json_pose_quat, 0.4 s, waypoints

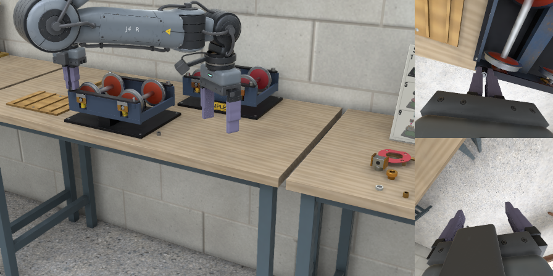R 160 -247 210, 0 0 -100, 0 -100 0, 94. L 36 452 129, 0 0 -100, 61 -79 0, 12. Base. Camera -439 -1191 638, 47 79 -39, 86 -52 0
{"right": {"position": [0.160, -0.247, 0.210], "rotation": [0.000, -1.000, 0.002, -0.001], "gripper": 0.094}, "left": {"position": [0.036, 0.452, 0.129], "rotation": [0.002, 0.947, 0.320, 0.000], "gripper": 0.012}, "base": [0.000, 0.000, 0.000]}

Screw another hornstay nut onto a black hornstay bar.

{"right": {"position": [0.160, -0.247, 0.211]}, "left": {"rotation": [0.001, 0.992, -0.125, 0.002], "gripper": 0.009}}
